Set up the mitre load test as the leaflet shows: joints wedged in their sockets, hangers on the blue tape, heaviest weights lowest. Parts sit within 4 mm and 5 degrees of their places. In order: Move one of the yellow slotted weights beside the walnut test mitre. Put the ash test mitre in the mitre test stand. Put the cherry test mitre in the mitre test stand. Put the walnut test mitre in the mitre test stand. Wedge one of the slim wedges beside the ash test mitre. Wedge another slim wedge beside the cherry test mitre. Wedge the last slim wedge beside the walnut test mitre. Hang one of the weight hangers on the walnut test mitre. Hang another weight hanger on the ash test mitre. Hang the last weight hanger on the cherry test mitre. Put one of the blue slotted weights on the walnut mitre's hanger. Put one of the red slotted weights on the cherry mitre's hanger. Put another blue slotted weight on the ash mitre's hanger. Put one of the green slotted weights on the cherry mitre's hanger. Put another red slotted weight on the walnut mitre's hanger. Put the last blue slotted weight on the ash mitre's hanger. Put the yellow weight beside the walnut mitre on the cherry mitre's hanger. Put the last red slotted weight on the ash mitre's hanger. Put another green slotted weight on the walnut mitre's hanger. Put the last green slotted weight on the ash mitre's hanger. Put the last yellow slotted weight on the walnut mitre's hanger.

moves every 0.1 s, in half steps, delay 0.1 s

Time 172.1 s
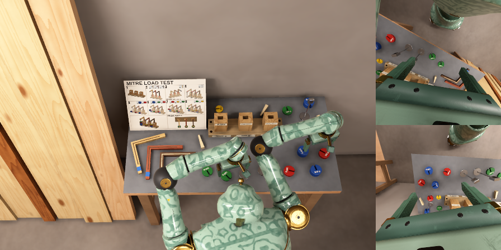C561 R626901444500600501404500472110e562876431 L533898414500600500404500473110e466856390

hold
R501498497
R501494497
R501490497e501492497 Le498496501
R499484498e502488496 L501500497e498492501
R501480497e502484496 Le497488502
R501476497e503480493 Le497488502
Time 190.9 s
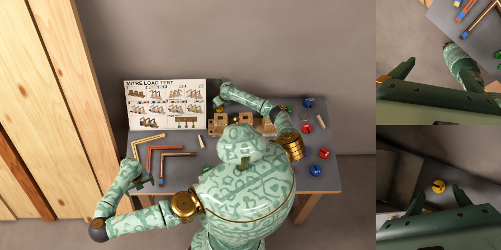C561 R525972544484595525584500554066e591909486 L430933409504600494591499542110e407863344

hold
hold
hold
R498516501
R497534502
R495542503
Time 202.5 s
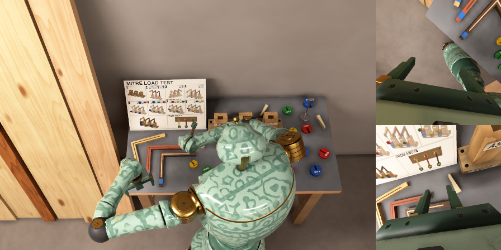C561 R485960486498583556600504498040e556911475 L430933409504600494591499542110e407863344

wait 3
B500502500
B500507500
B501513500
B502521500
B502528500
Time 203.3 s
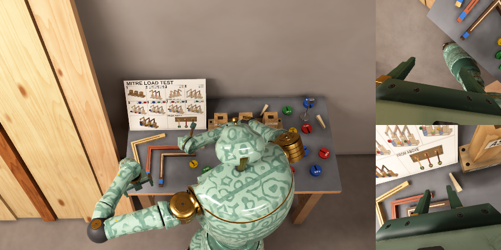C561 R483960485498583556600504498040e554911474 L427933408503600494591500542110e405863343

B502534500
B503539500
B504545500
B504549501
B503551501
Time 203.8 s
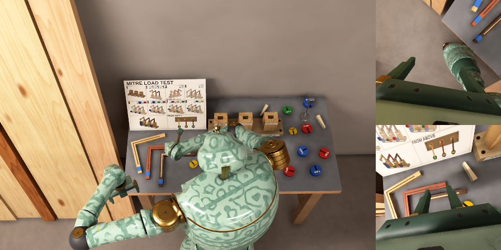C561 R466960477498583556600504498040e537911466 L411933400503600494591500542110e388863335

B503553500
B504554500
B504553500
B504550501
B504547501
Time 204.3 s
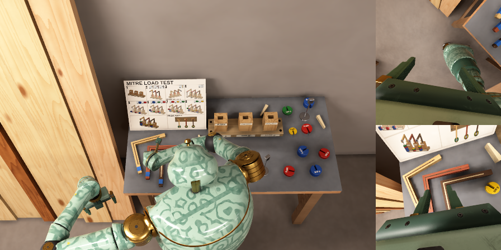C561 R441960465498583556600504498040e512911454 L385933388504600494591499542110e363863323

B503544500
B502540500
B502533500
B502527500
B502520500
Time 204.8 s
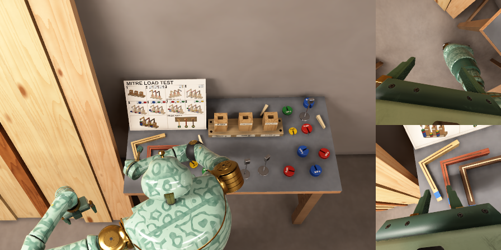C561 R421960455498583556600504498040e492911444 L365933378504600494591499542110e344863313

B501513500
hold
hold
hold
hold
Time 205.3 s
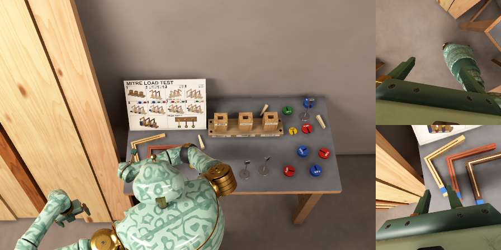C561 R416960452498583556600504498040e487911442 L360933375504600494591499542110e338863311

hold
hold
hold
hold
hold
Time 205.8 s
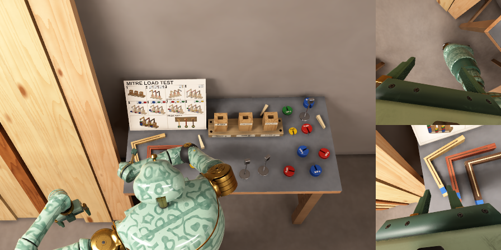C561 R416960452498583556600504498040e487911442 L360933375504600494591499542110e338863311

hold
R493520542513486499500
R486542582528472499500
R484552602532466499500
R484548595531466500500
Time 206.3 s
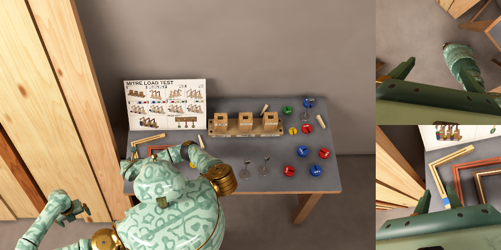C561 R413966463491575565599503511040e487909444 L360933375504600494591499542110e338863311

R488534571524474501500
R493522545515482502500
R495510522507490500500
hold
R500498500
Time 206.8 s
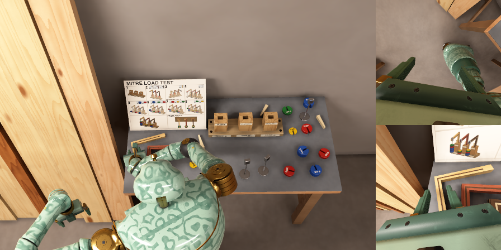C561 R411973477479565573596499528040e488907446 L360933375504600494591499542110e338863311

hold
R501502502
R499516506501500502500
R496532509501502502500
R495538510
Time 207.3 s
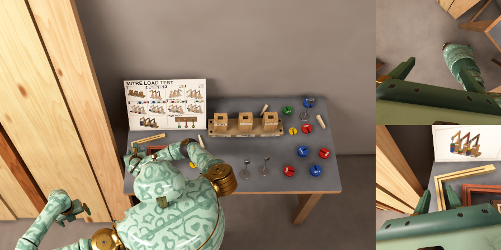C561 R411975478479564574596500528040e487907446 L360933375504600494591499542110e338863311

R496536512500502500500
R496532512
R498528508
R499520506
R499510503
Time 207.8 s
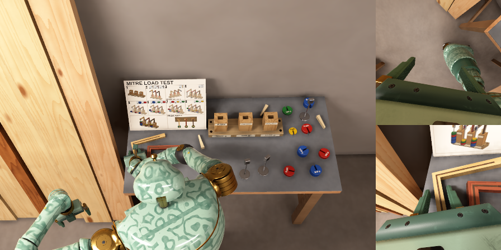C561 R409984481480564574597500526040e482910440 L360933375504600494591499542110e338863311

R501504502
hold
hold
R500502500500500500460
hold
hold
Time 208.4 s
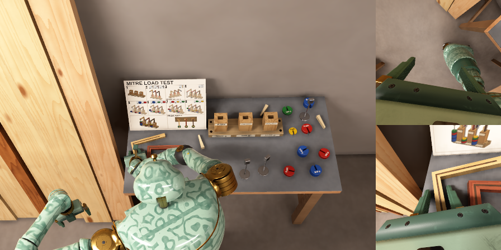C561 R409985481479564574596500526038e482910439 L360933375504600494591499542110e338863311

hold
hold
hold
R505478504
R508450509500502500500e520476535
R514424526498508504500
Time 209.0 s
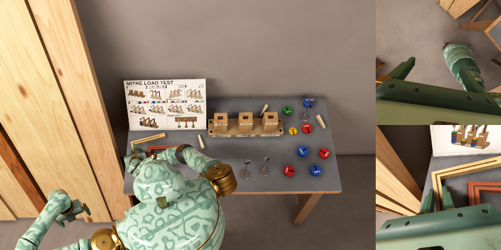C561 R409982481479564574596501526019e482910440 L360933375504600494591499542110e338863311

R525414543496514505500
R537402562494518509500
R541394573494520509500
R544390578493522511500
R544388578493522511500
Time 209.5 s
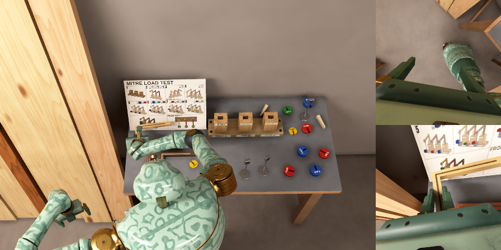C561 R417958495485567573599508513019e493900454 L360933375504600494591499542110e338863311

R544390574491520515500e547442541
R543390568485516521500
R543386558477510535500
R545386545470504547500
R550392530467498556500
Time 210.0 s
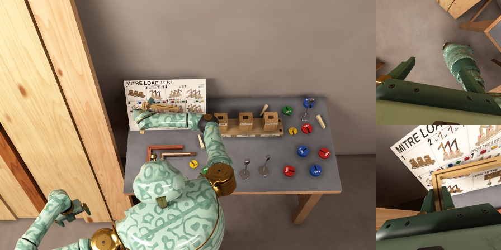C561 R428930513479574564595531496019e509886464 L360933375504600494591499542110e338863311

R555400520467494561500
R566412508469492564500
R578428496470490566500
R591450483473490566500
R599464478477490564500
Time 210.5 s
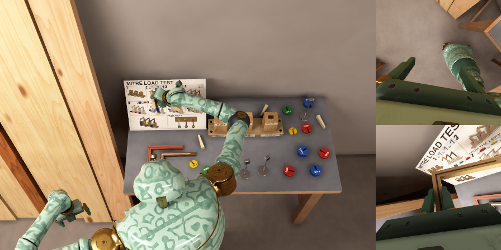C561 R445907516436565541565574485019e542879463 L360933375504600494591499542110e338863311

R597476477484490557500
R593480479487494551500
R587486481491498541500
R580490485496502531500
R576494485500504523500
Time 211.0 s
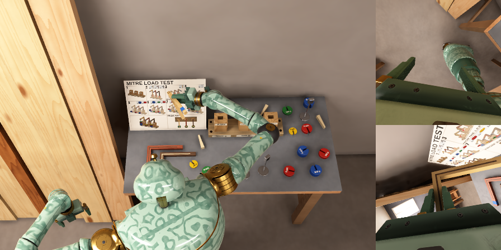C561 R470902511411534531528593477019e571878447 L360933375504600494591499542110e338863311

R571496486503506519500
R557498490504508514500
R542500492503508508500
R535502492503506505500
R536502494505506504500
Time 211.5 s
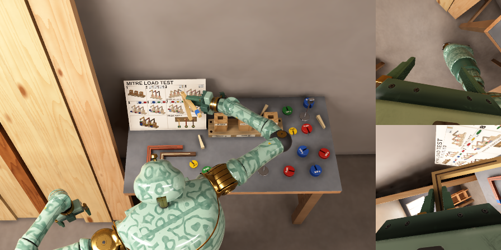C561 R486902509410523538515596477019e582874436 L360933375504600494591499542110e338863311

R539502494505508504500
R538500493505508504500e516528462
R547500492507510503500e517542449
R581502489512518504500e518574413
R618504485516528507500e512598379
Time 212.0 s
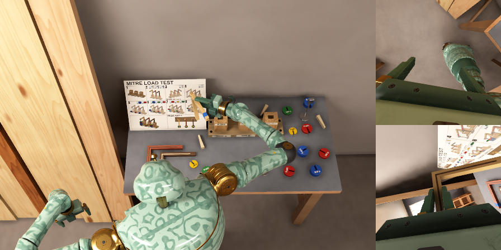C561 R497902508413518546510598482019e586881426 L360933375504600494591499542110e338863311

R639506481519532507500e492614363
R639506481519532507500e463620374
R633506483519532507500e440618396
R623508484516530507500e432598422
R594506488513522506500
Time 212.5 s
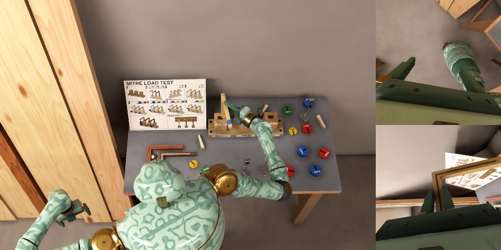C561 R533904503430505571502600496019e582908395 L360933375504600494591499542110e338863311

R560502493509514504500e465538477
R527500497
hold
hold
hold
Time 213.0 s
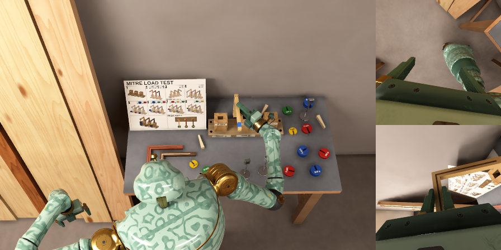C561 R544905501436500577500600501019e575917388 L360933375504600494591499542110e338863311

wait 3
R498498501
hold
hold
R494500499
R475502502500502500500
